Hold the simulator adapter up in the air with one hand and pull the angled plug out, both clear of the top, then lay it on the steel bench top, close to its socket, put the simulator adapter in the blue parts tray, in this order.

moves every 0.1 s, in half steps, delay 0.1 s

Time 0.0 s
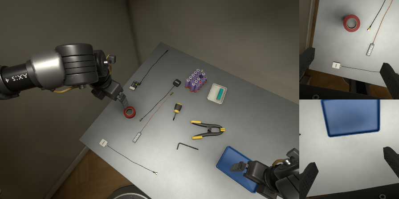C565 R571654245500600500585500448110e572571185 L453640315500600500585500448110e400563283

hold
B504500505
B513500517
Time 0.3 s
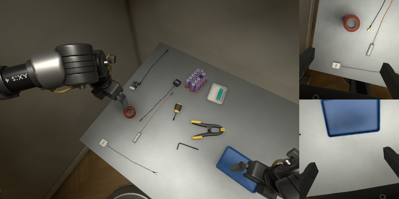C565 R571654246500600500585500448110e572571185 L453640315500600500586500448110e400563284

B526501534
R499502510 L498506508 B539502549
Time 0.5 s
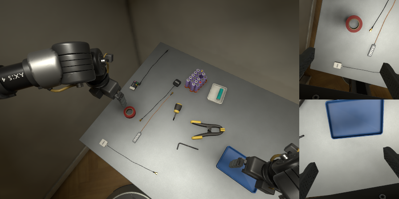C565 R569653254500600501588500452110e574571195 L449639319500600501588500452110e397563286

B549503561
R497504512 L495506510 B555503568
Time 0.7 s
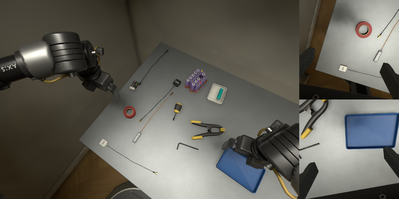C565 R566653269500600500590500457110e574571204 L442640326500600500591500458110e393563288

B558504572
B557504571
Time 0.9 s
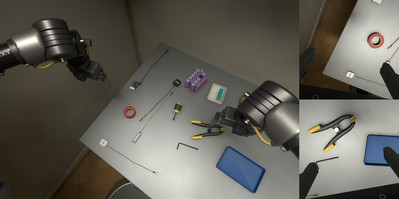C565 R557654299500600500595500469110e573571240 L427641339500600500595500470110e382563295

B553503566
B545502555
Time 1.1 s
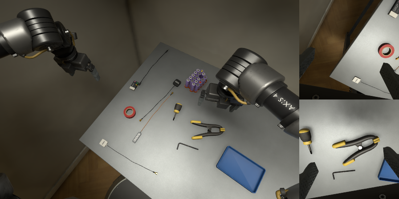C565 R548654320500600500598500479110e570571263 L414641347500600500598500479110e374563299

B534502543
R502496492 B522501529
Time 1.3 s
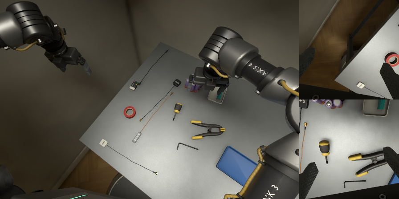C565 R541654334500600499599500485110e566571278 L405641352500600499599500486110e369563301

L502494492
R505496490 L506494492
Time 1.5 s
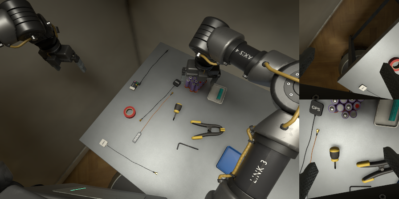C565 R538654338500600499599499487110e565571282 L402641353500600500599500488110e367563301

hold
hold
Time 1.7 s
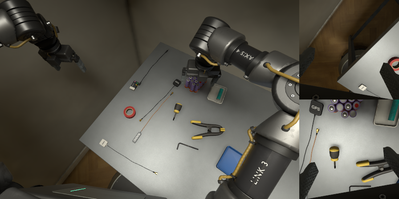C565 R539654337500600500599500487110e565571282 L404640352500600500599500487110e367563301

hold
L496504504
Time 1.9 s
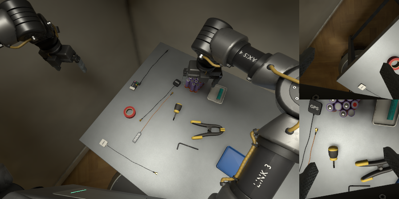C565 R539654336500600500599500487110e565571282 L404640352500600500599500487110e368563301

hold
hold
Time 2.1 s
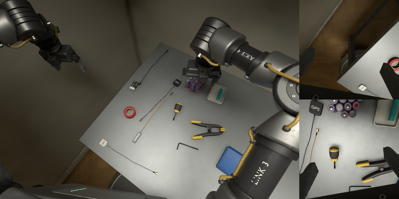C565 R539654337500600500599500487110e565571282 L403641353500600500599500488110e368563301

hold
hold
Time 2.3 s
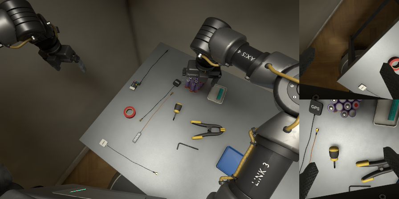C565 R539654337500600500599500487110e565571282 L403640352500600500599500488110e367563301

hold
R494502504500500504460 L506506500502502500460
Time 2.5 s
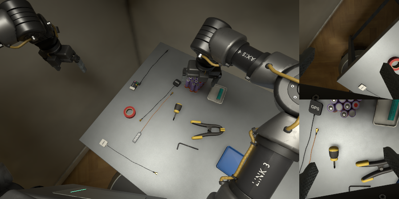C565 R539654337500600500599500487110e565571282 L403640352500600500599500488110e367563301

R485504509499500510460 L518514501504504498460
R473508518497502520460 L536528502508506497460
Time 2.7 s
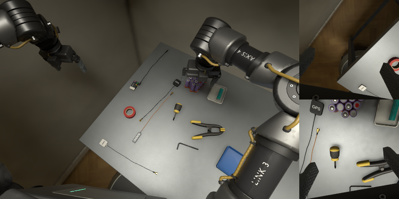C565 R538654337498600500599502487095e566572282 L405642352500600501599500486100e367563302

R460512528496502530460 L550542505512508495460
R450516537496502536460 L562554506516510495470
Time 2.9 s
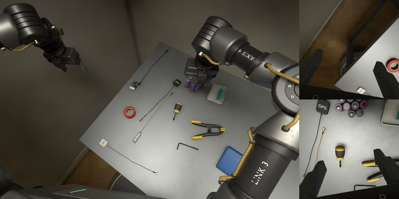C565 R534655340489599498598511486070e566575284 L409645353502600505599499484072e367565303

R445516539496502540460 L568558506518512495500
R443516541495502542460 L572560504518514493500
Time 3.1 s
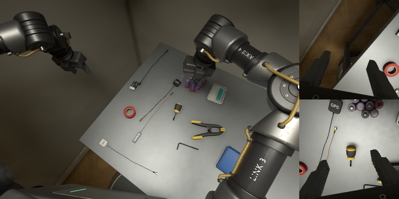C565 R530656343479598497597520486070e566577285 L414650353503600509598499481056e367567304

R443514541497502544460 L572558504518514493500e519528523
R443514541497502544460 L572558504518514493500e525528524
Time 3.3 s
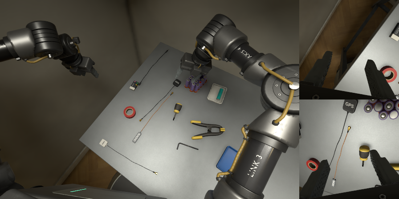C565 R523658348462593496592537485053e566585289 L422657354506598516597498476056e370572308

R443512541495502542469 L570558506518512493500e531530524
R443512539495502542500 L572560504518512493500
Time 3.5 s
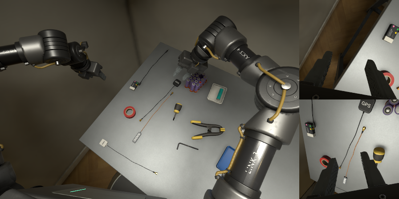C565 R518659351450586495586549483024e566590291 L429662354509597522596498471056e373574310

R443512541495504542500 L570558504518512493500
R445512541495504544500 L572558504518514493500
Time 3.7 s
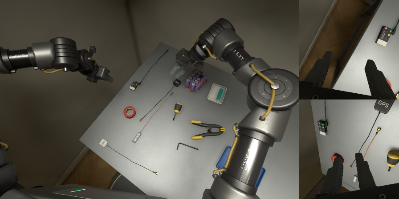C565 R512661355438578494578560482022e565596294 L436668355512595527595498467056e376578313

R445510541495502544500 L572558504518514493500e532560530
R445510541497502542500 L572558504518514493500e536562528
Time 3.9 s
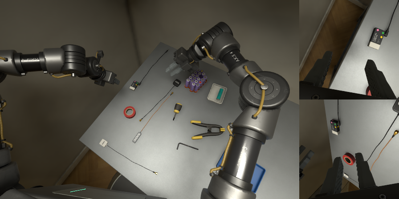C565 R507662359427568493568570480022e562603296 L443674355515593532593498463056e380583315

R445510541497502542500 L570558506518512493500e541558525
R449510539496504540500 L566554506518512495500
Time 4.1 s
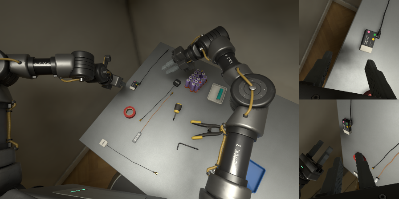C565 R502663363419558493558579479022e558609299 L450680356518591537591498459056e384589318

R456508533496504536500 L558548504516510495500
R466504524498502528500 L546536501512508497500
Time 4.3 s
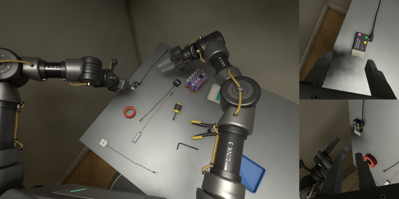C565 R498663366414550492550583477022e556613300 L455683357520589541590499456056e386591319

R479502515499502518500 L528522500508506497500
R490500507 L514510499
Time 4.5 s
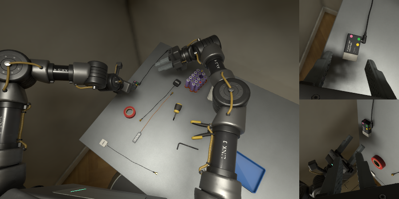C565 R495664368409541492542588476022e551619302 L459687357523587543589500454056e390596320

hold
L500500500
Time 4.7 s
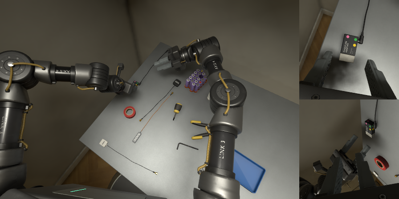C565 R495664369409540493541588476022e550620302 L460688357523587544588500453056e390597320

hold
hold
L502506504500500500488
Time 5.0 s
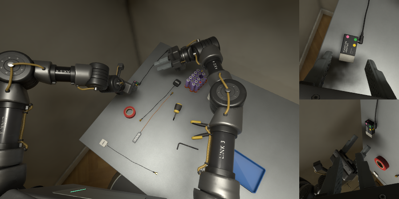C565 R495664369409540493541588476022e550620302 L460688357523587544588500453056e390597321

L503516510
R500500500 L507528516
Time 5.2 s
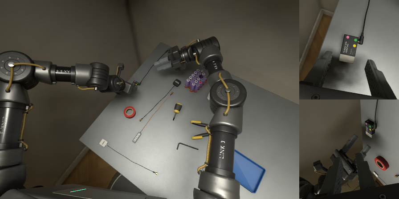C565 R495664369409540493541588476022e550620302 L460688357523587544588500453051e390597321

L509536521
L509536521
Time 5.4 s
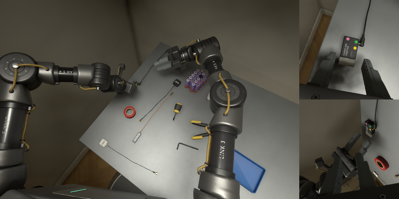C565 R495664369409540493541588476022e550620302 L461691359523587544588500453044e391599321

L507532516
L507520510
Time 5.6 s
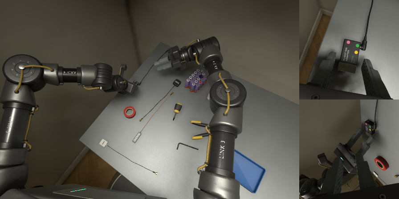C565 R495664369409540493541588476022e550620302 L462696361523587544588500453044e393604322

L504512506
L502504504e508500500
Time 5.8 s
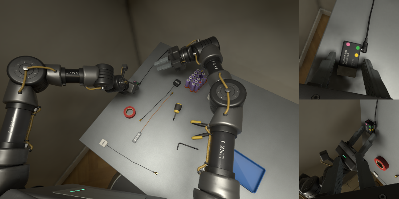C565 R495664369409540493541588476022e550620302 L462697362523587544588500453044e394605322

hold
hold
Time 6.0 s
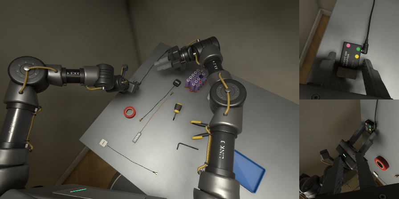C565 R495664369409540493541588476022e550620302 L462697362523587544588500453044e394604322

L500500500500500500460
L500500500500500500460
L500500500500500500460
hold
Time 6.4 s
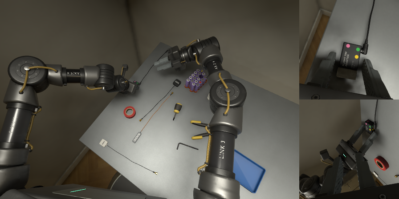C565 R495664369409540493541588476022e550620302 L462697362523587544588500453044e394604322

hold
hold
hold
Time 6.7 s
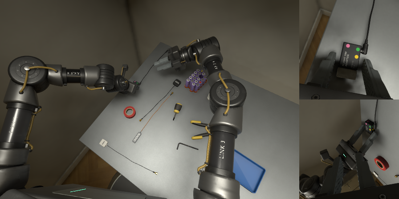C565 R495664369409540493541588476022e550620302 L462697362523587544588500453042e394605322

L500500500500500500466
hold
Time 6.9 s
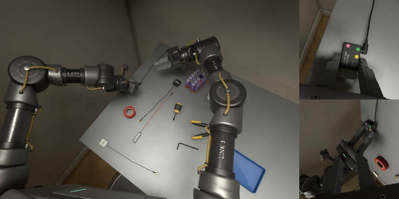C565 R495664369409540493541588476022e550620302 L462697362523587544588500453029e394604322

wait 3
L500492500
L500484502500500498500
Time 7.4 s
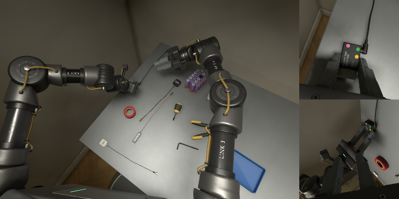C565 R495664369409540493541588476022e550620302 L462697362523587544588500453029e394604322

L502470506498500494500
L503460508495500490500
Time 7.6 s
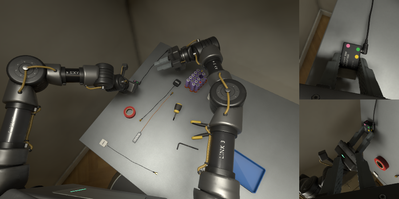C565 R495664369409540493541588476022e550620302 L463695363524586544588499453029e393603322

L507454508489500481500
R498500500 L509454511484502475500
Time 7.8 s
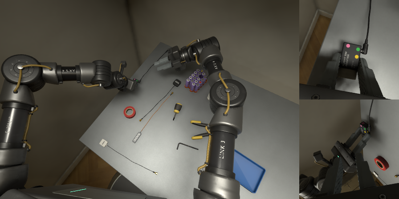C565 R495664369409540493541588476022e550620302 L463690364529586541588493453029e390602322

R492504501 L511454513482502469500e444500497
R482508503 L511454513480502467500e442502494
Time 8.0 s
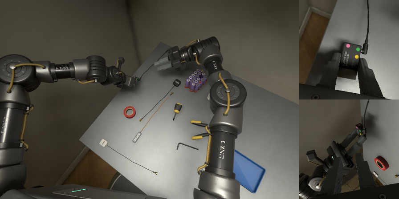C565 R494664369409540493541588476022e550620302 L464686365538586535587481453029e384602321

R464516506500500502500 L511454511480500465500e446508495
R451522507 L509456511482502467500
